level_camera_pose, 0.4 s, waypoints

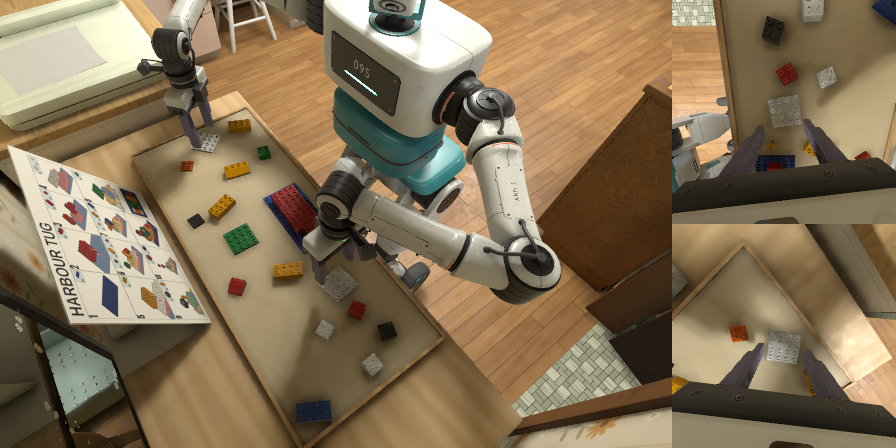R -345 763 778, 0 100 0, 22 0 98, 74. L 15 749 371, -1 100 1, -73 0 -68, 73. Base. Camera 816, 2 84 54, 100 -2 0
R414691444500600500522500598074 L504687343499600501427500432073 B500500500

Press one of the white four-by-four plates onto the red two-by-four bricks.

L506691338500600500428500430073
